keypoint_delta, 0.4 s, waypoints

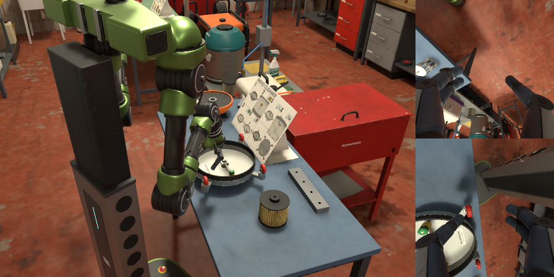R -33 897 1173, -35 93 -12, -88 -37 -29, 74, tips 0 -46 145, 12 45 147, -12 45 146. L -485 829 1756, 4 99 15, -92 -2 38, 74, tips 0 46 146, 12 -45 147, -12 -45 146. Base. Camera 1099, -1 55 84, 100 2 0

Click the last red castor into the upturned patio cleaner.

done
